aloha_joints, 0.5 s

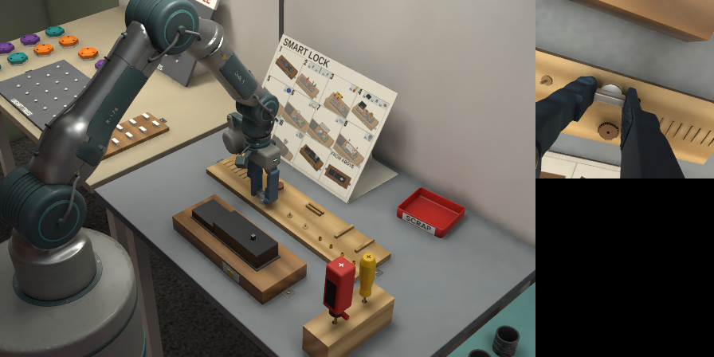R joints 7 45 101 0 34 4, 583 -71 39, -1 0 -100, 20 98 0, 36. Torso joints 249. Camera -527 -959 1158, 63 49 -61, 61 -79 -1
[0.129, 0.777, 1.769, 0.003, 0.599, 0.067, 0.41, 0.249]

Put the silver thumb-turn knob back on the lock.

[0.135, 0.686, 1.790, 0.002, 0.668, 0.061, 0.00, 0.249]
